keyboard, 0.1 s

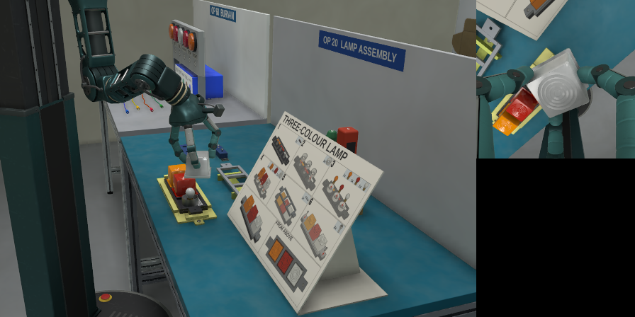R -98 434 1170, 18 98 -1, -85 15 -50, 58, tips 0 -38 152, 31 18 152, -33 19 152. Base. Camera 608, 0 35 94, 100 -1 0

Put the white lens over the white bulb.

> a8 f11 w21 q4 x15
